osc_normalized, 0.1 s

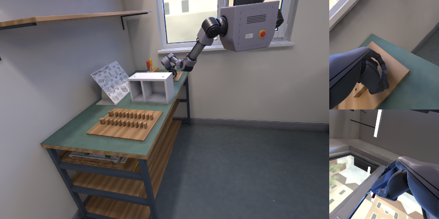R 487 -268 1567, 98 -7 17, -15 23 96, 36, tips 16 22 124, 23 72 125, 5 73 124, -13 73 121, -33 69 109. L 600 362 825, 0 0 -100, -74 68 0, 3, tips 15 -33 108, 22 -57 109, 5 -44 64, -12 -42 57, -27 -39 53. Base. Camera -1125 769 1417, 87 -14 -47, -21 -97 -11

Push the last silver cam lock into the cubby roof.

[0.000, 0.000, 0.000, 0.000, 0.000, 0.000, 0.56, 0.000, 0.000, 0.000, 0.000, 0.000, 0.000, 0.000, 0.000, 0.000, 0.000, 0.000, 0.000, 0.000, 0.000, 0.000, 0.002, -0.002, 0.049, 0.000, 0.000, 0.000, 1.00, 0.000, 0.000, 0.000, 0.000, 0.000, 0.000, 0.000, 0.000, 0.000, 0.000, 0.000, 0.000, 0.000, 0.000, 0.000, 0.000, 0.000, 0.000]
